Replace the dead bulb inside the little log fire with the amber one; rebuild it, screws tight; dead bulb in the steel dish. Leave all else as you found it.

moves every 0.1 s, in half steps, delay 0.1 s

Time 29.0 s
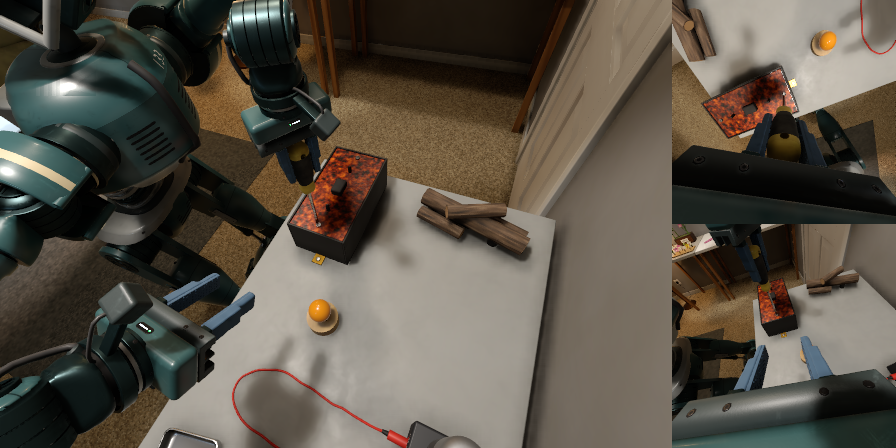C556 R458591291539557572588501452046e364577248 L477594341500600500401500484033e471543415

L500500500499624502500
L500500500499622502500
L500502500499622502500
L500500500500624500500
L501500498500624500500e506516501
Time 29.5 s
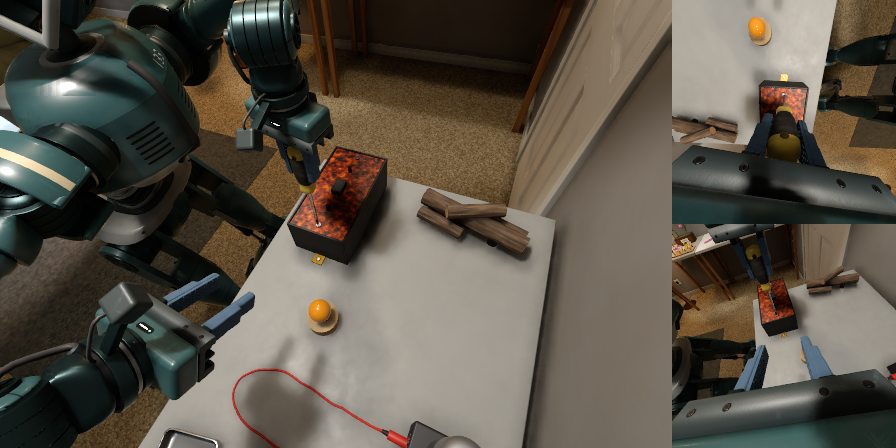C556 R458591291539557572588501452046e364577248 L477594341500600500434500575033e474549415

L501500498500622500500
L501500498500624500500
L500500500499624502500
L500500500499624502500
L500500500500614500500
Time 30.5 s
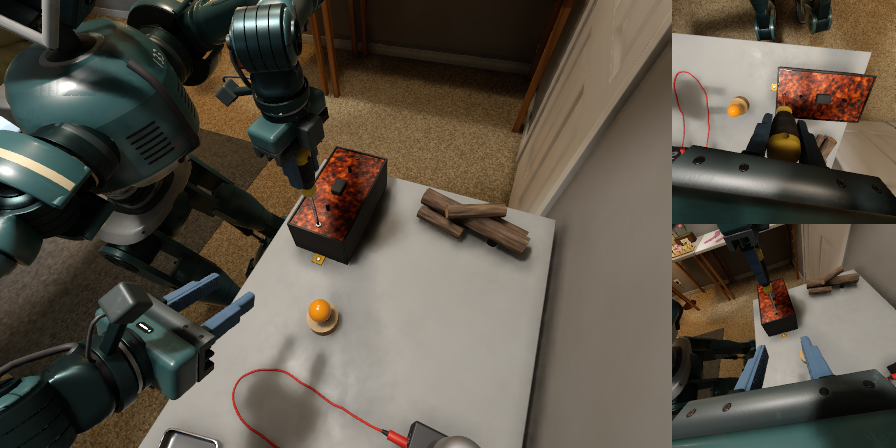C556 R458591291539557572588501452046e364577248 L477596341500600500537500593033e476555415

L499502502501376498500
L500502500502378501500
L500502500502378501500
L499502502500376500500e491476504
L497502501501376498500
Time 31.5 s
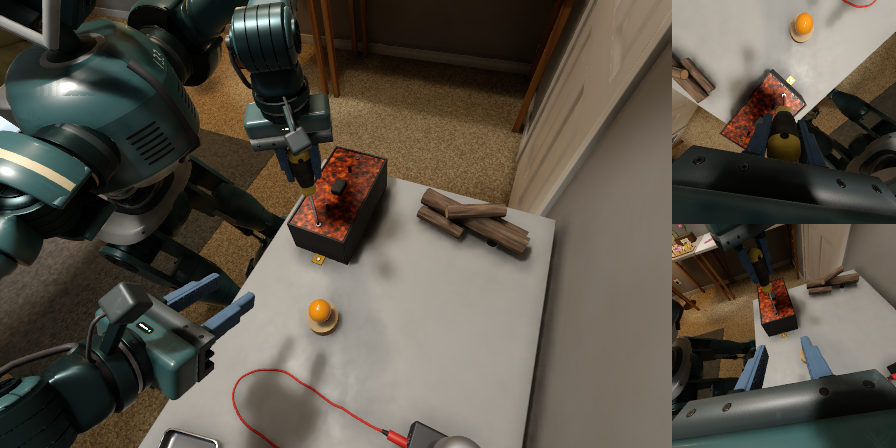C556 R458591291539557572588501452046e364577248 L477595341500600500404500472033e471543416

L498502499500376500500
L498502499500374500500
L499502497500376500500
L501502498502378501500e477470493
L501502498500378500500
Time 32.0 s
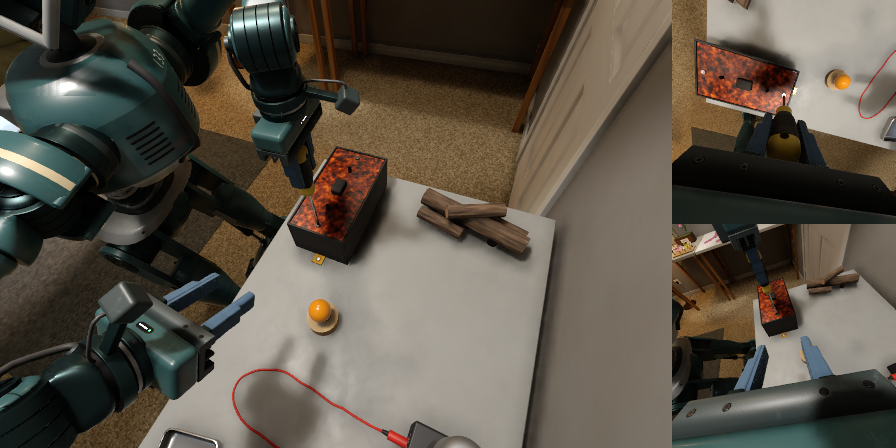C556 R458591291539557572588501452046e364577248 L477595341500600500484500401033e466536415

L501502498500378500500
L501502498501376498500
L501502498501376498500
L501502498501384498500
L502502501500426500500
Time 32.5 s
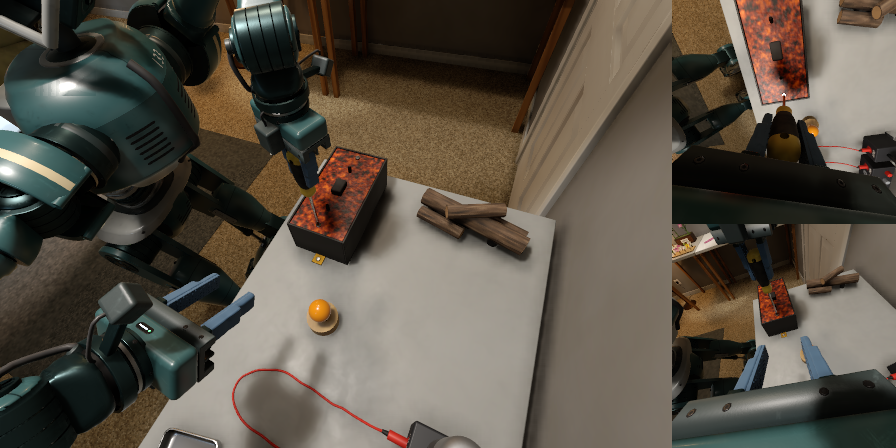C556 R458591291539557572588501452046e364577248 L477595340500600500584500446033e460529412

hold
hold
hold
L500494500
L500488500500510500500
L498488499500550500500
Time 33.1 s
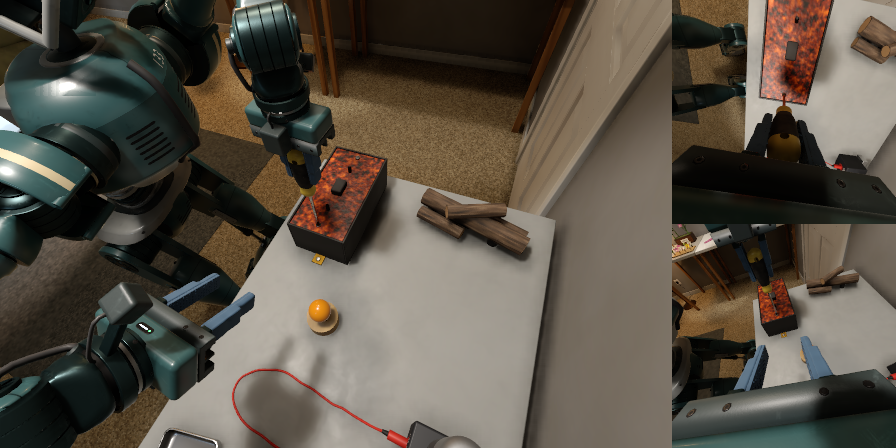C556 R458591291539557572588501452046e364577248 L477594341500600500584500446033e459528412

L498494499500594500500e517516507
L500498500500618500500
L500500500500622500500
L499500502499624502500
L499500502499624502500
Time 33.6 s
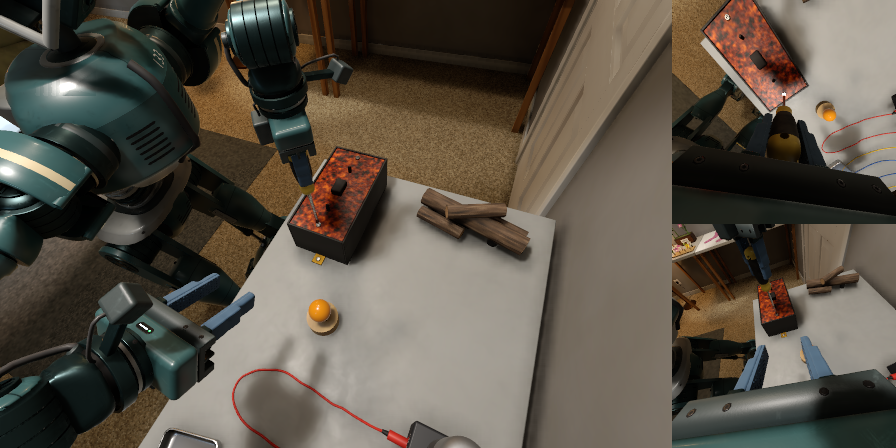C556 R458591291539557572588501452046e364577248 L477594341499600500493500400033e465534414

L502500501497622501500
L500500500498622499500
L499500502500624500500e515522501
L500500500500624500500
L502500501500622500500
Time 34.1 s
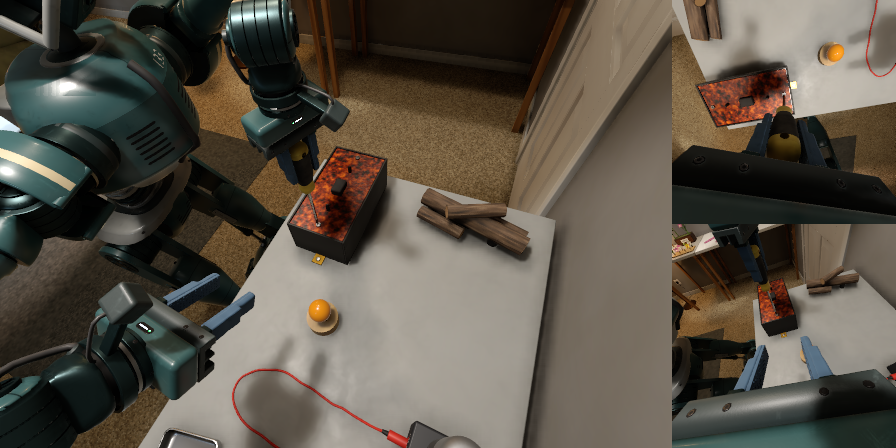C556 R458591291539557572588501452046e364577248 L477594341500600500412500452033e470541416

L502500501500624500500
L500500500499622502500
L500500500499622502500
L503500499500622500500e508518497
L501500498500624500500
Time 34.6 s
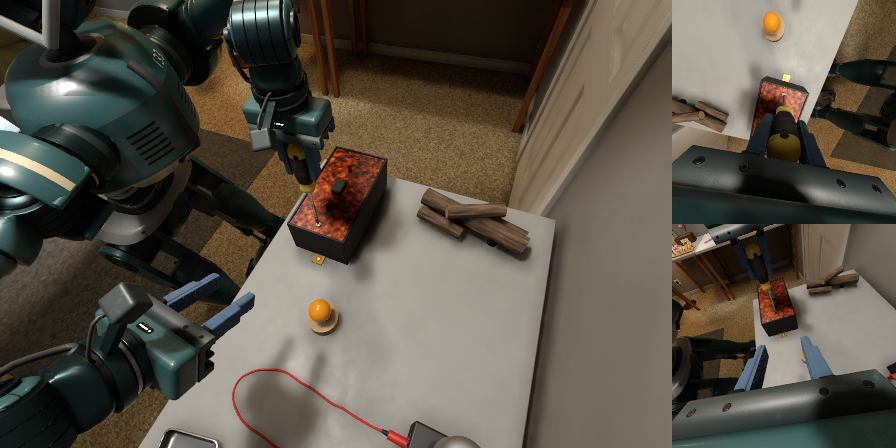C556 R458591291539557572588501452046e364577248 L477594341500600500426500567033e474548416

L499500497500622500500
L500502500500624500500
L500500500500622500500
L501500498500624500500
L499500497500624500500
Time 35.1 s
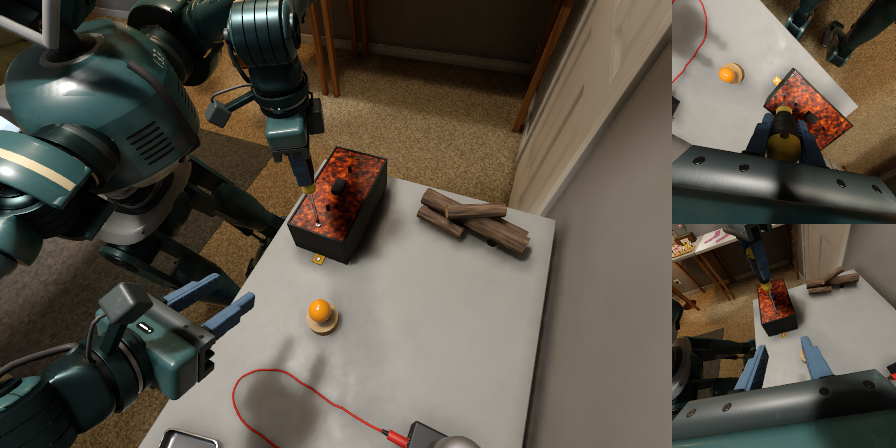C556 R458591291539557572588501452046e364577248 L477594341500600500517500599033e476554415

L499502497502616501500
L500506500502574501500
L500512500500520500500
L499510502500454500500e499492506
L501504503500404500500e496482507
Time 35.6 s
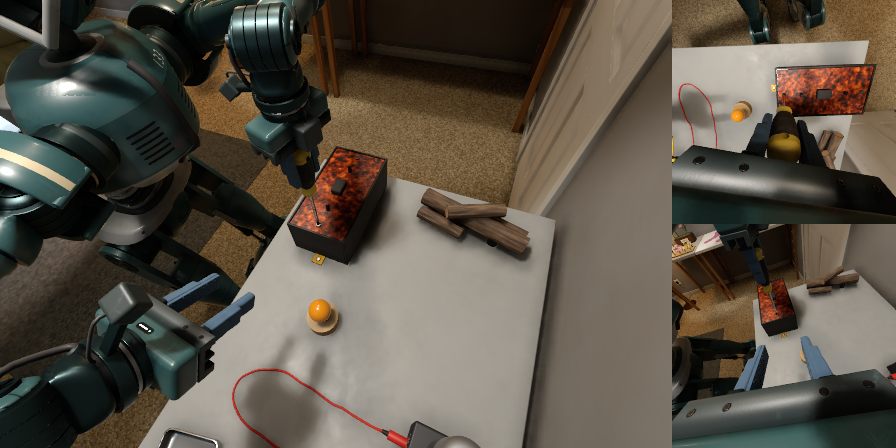C556 R458591291539557572588501452046e364577248 L477595341500600500547500588033e477556414

L502502501500382500500
L500502500500376500500
L499502502501376498500
L499502502501376498500
L499502502500378500500
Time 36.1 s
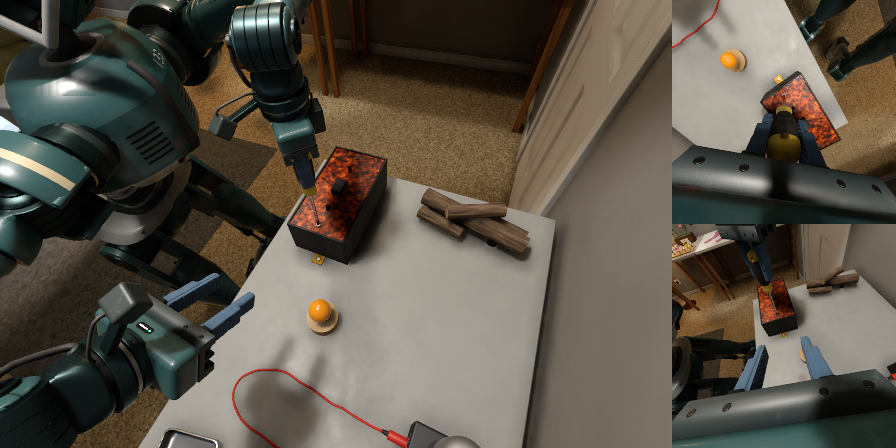C556 R458591291539557572588501452046e364577248 L477595341500600500442500581033e475551415

L499502502500376500500e489474503
L497502501500376500500
L498502499502376501500
L498502499502376501500
L498502499500376500500
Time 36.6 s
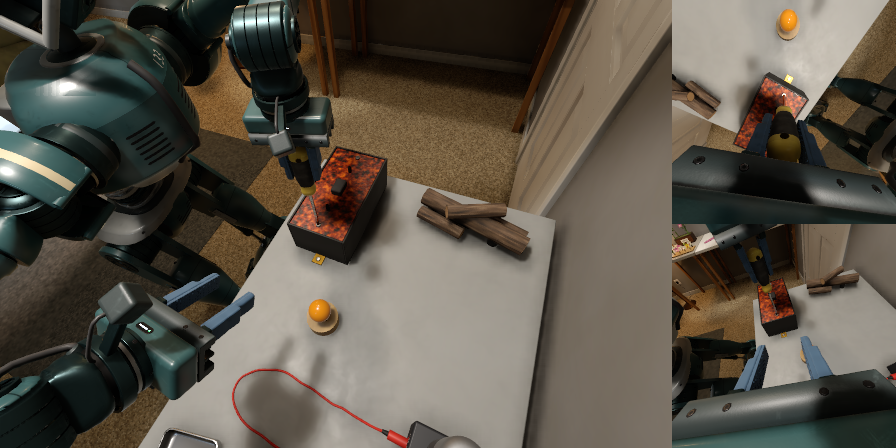C556 R458591291539557572588501452046e364577248 L477595341500600500400500494033e473545416

L498502499500378500500
L498502499500378500500e483470498
L498502499502378501500
L498502499500376500500
L499502497500376500500
